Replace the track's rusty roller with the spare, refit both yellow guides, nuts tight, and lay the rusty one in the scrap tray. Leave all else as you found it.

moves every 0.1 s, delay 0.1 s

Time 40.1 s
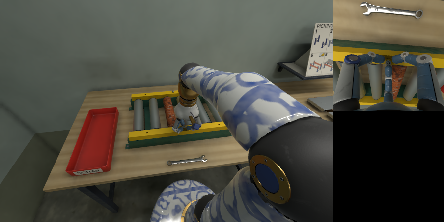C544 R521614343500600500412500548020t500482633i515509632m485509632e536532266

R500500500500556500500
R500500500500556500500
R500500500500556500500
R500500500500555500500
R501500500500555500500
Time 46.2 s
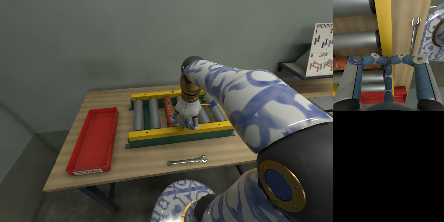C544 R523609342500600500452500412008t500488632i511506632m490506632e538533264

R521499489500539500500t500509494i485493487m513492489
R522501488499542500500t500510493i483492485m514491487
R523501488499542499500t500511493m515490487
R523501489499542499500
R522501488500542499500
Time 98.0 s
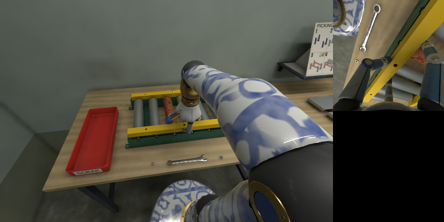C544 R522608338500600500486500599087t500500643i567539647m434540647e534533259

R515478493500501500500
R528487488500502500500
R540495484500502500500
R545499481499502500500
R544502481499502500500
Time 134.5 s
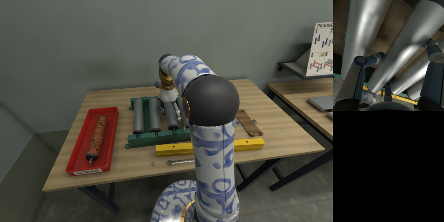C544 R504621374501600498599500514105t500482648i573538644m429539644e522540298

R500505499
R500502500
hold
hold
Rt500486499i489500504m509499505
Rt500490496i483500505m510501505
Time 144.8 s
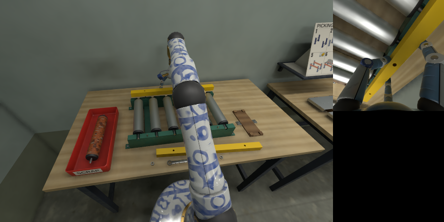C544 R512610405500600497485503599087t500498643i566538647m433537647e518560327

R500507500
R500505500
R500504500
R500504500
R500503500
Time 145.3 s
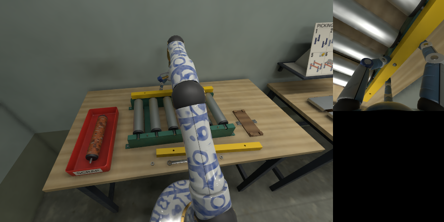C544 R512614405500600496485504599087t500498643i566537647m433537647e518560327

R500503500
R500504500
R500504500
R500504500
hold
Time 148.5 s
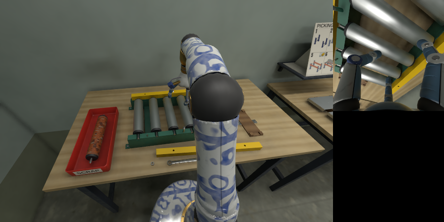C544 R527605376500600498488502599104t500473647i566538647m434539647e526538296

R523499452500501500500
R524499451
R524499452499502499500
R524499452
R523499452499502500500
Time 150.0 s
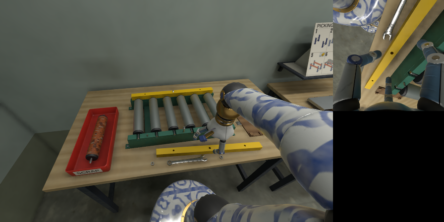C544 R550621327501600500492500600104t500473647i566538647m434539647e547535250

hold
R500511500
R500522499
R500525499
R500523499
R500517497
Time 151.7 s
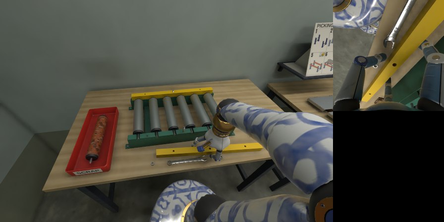C544 R551634325501600500492500600092t500490644i566538647m434537647e546534253

Rt500512495m500502501
Rt500512495m500501500
Rt500511495
Ri500498500m499498499
Ri499495501m498496499
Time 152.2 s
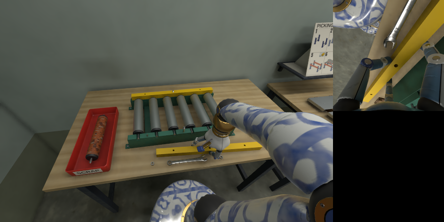C544 R551634325501600500492500600089t500500641i567541646m434541647e546534253

Ri499492501m496493499
Ri499490502m497491499
R500498500i498488502m499490500
R500489500
R500478500
R500467500
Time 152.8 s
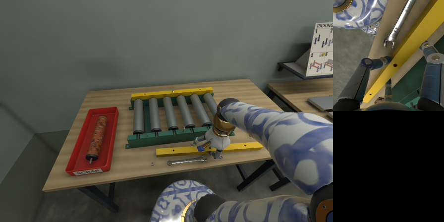C544 R551631325500600500492500600087t500498643i566538647m433538645e547535251

R500458501
R500452501
R498450502
R487459506
R474472512500499501500
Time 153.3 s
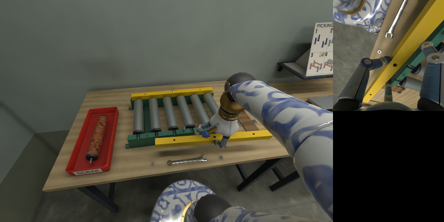C544 R550607326501600500492500600087t500498643i566537647m433538645e548536245

R462485518499497501500
R456495521500497500500
R456500521500497500500
R460501518500497501500
R471504513
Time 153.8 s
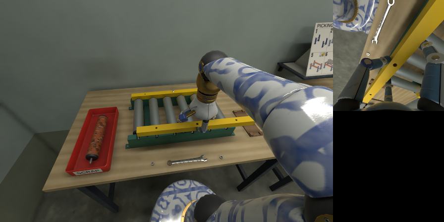C544 R531602334501600499488501599087t500498643i566537647m433538645e544534255

R482506508501499501500
R492503504
hold
hold
hold
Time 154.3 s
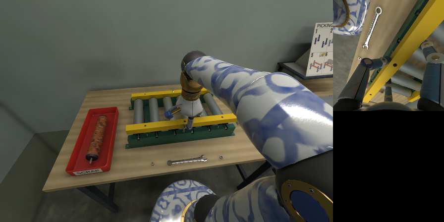C544 R522604338500600500486500599087t500498643i566537647m433538645e541533260

R500501500500500500500
R500503501498500500500
R500504502
R500504501498500500500
R500504500
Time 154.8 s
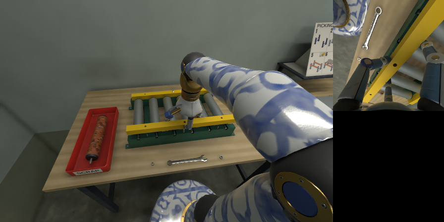C544 R522606339500600497486503599087t500498643i566537647m433538645e540533262

R500504500
R500504500
R500504500
R500504500
R500504500
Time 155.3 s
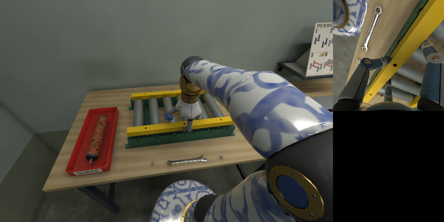C544 R522609339500600496486504599087t500498643i566537647m433538645e540533263

R500504500
R500504500
R500504499
R500504499
R500506500
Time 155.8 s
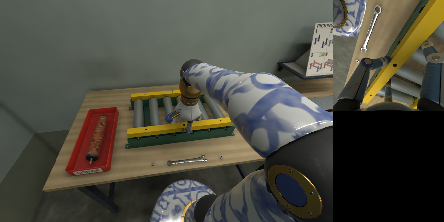C544 R522611339500600497486503599087t500499642i566537647m433538645e540533263

R500499500500500500500
hold
hold
hold
hold
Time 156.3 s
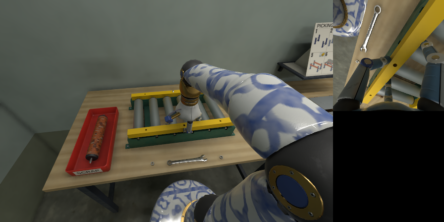C544 R522611339500600497486503599088t500498643i566537647m432538645e540533263

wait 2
R500499500499500501500
R500501500498501501500
R500502500
R500503499
R500504499
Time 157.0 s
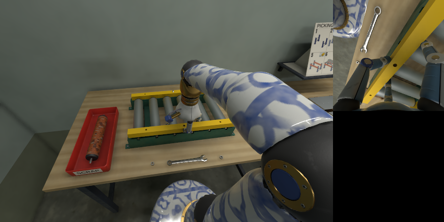C544 R522612339499600495487505599088t500498643i566537647m432538645e539533264

R500504500
R500504500
R500504500
R500505500
R500504500
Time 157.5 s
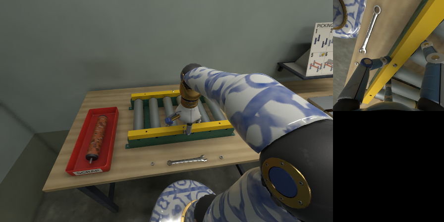C544 R522615339499600495487505599088t500498643i566537647m432538645e539533265

R500504499
R500504499
R500503500
hold
hold
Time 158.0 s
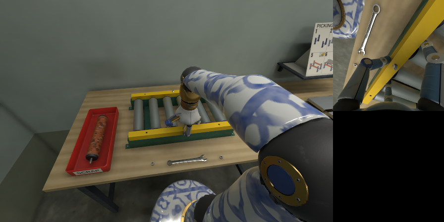C544 R522616339499600495487504599088t500498643i566537647m432538645e539533265

Rt500492502i500502500m503499503
Rt500494499i500503499m505499503
Rt500494499i500504499m505499503
Rt500494499m505498503
R500501499t500491501i500500501m505497503
Rt500489502i500498500m504496502
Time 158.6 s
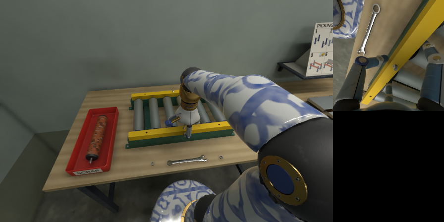C544 R522617339499600495487505599095t500488642i567541646m434540647e539533265

Rt500488503i500497501m503495501
Rt500491502i499497500m499496499
Ri498497501m496496498
Ri497497501m495496497
Rm497496498
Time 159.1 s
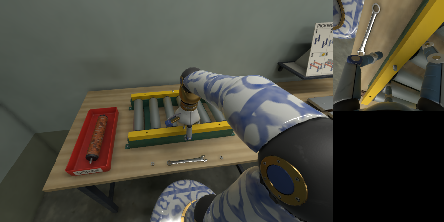C544 R522617339499600495487505599103t500476645i566538647m432539646e539533265

Rm499495499
Ri498498501m502495501
R501498500t500487500i500501500m507497502
R500493502t500487494m511495502
R498486504t500494490m514493502
R492479498t500502489m512493501
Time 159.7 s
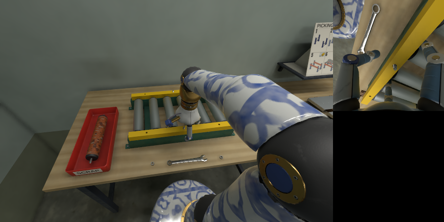C544 R521615339499600495487505599106t500465642i566538647m438536646e539533266

R484477490t500508493m511493500
R473485479501500500500m510492500
R463496472502500500500i500499500m510493500
R459500469m511493500
R458501468501500500500m511494499
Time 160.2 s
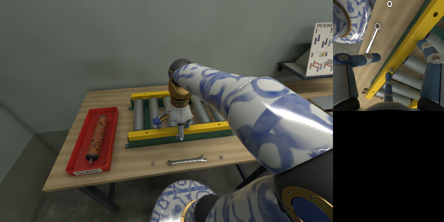C544 R508608330500600497487503599088t500473633i566538647m454527646e542533258

R458502468501500500500t500498502m510494494
R460505470501500500500t500491507m510494490
R469520478t500488508m511494488
R481537486t500490506m510494491
R492544493500500501500m510494495
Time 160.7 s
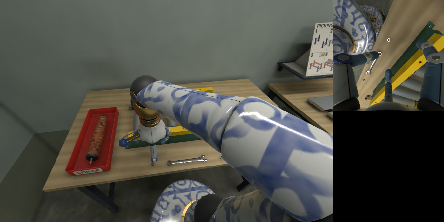C544 R489614316501600500487501599081t500463640i566538647m471517635e541533258

R498543497m509495498
R500534499m505497500
R500523500m504498500
R500512500t500501500i498499501m501500500
Rt500506498i491495502m504498497
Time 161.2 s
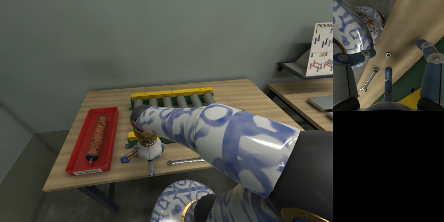C544 R487632314500600499487501599076t500460641i566538647m481511633e537533263

Rt500502498i498499500m502499500
Rt500504494i495498499
Rt500508493i494497499
Ri492495499m501499501
Rt500506497i491494500
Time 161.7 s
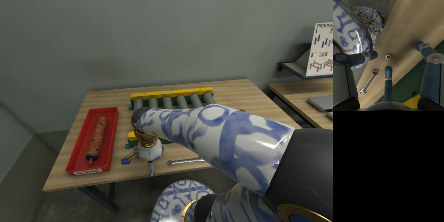C544 R487633314500600500487500599062t500469635i557533647m483510633e537533262

Ri490494500
Rt500499502i490494500
Rt500491507i490495500
Rt500489507i490494498
Ri490494495
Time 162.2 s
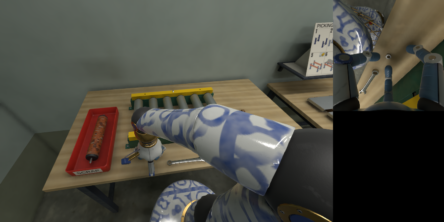C544 R487633314500600500487500599052t500467638i543525647m484509633e537533262

Ri490494491
Ri489494488
Ri490494491
Ri490495495
Ri491495498
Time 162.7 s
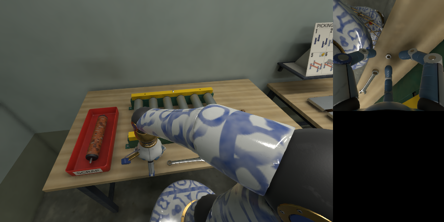C544 R487633314500600500487500599043t500461640i527515634m484509633e537533262

Ri494497499
Ri495497499
Rt500505498i498499498m502499498
Rt500513491i492495496m508495495
Rt500510493i498499501m499500500
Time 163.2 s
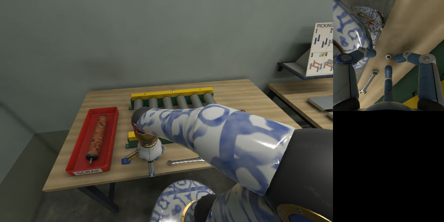C544 R487633314500600500487500599034t500464639i518511632m485509632e537533262

Rt500511495
Rt500507499
hold
R500501500t500505500
R500503500t500504498i494497497m506497497
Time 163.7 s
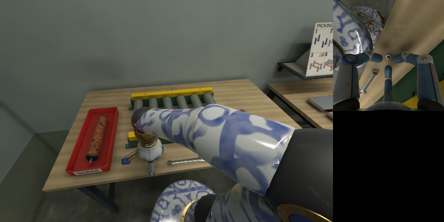C544 R487633314500600500487500599024t500478633i516510633m483509633e537533263

R500504500t500503500i500500499m500501500
R501505500500501500500t500501500i501500500m499501500
R501505500
R500505500500501500500
R500505500
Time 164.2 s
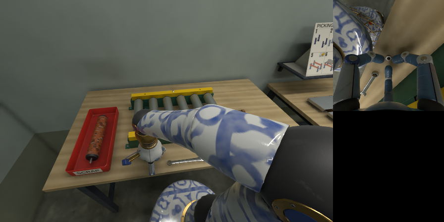C544 R487635314500600500488500599022t500481633i516509632m484510632e536533264

R500505500
R500504500
R500504500
R500504500
R500505500
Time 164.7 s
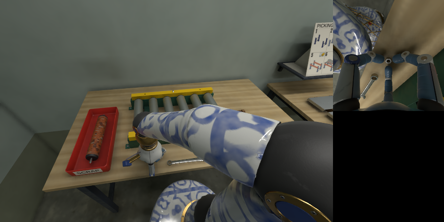C544 R487638314500600500488500599022t500481633i516509633m483510632e535533265

R500505500
R501504500
R500500500
R500499500i500501501m500500501
hold
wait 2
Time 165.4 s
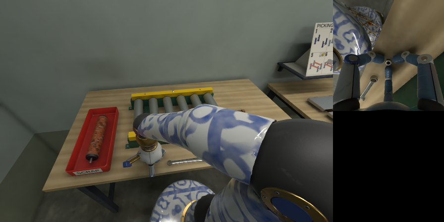C544 R487639314500600500488500599022t500481632i516510633m483510633e535533265

hold
Rt500504500i497498500m503498500
Rt500505500i496497500m504497500
Ri496497500m504497500
Rt500504500i496497500m504497500
Rt500504500i496498500m504498500
Rt500504500i496498500m505498500
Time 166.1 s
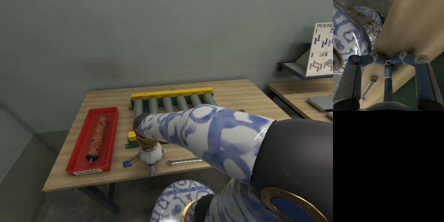C544 R487639314500600500488500599010t500487633i512506633m488506633e535532265

R501501500t500502498i496498497m504498497
Rt500506494i490494491m510494491
R500501500t500511491i484491486m516491486
Ri484491486m516491486
Ri484491487m516491487
hold
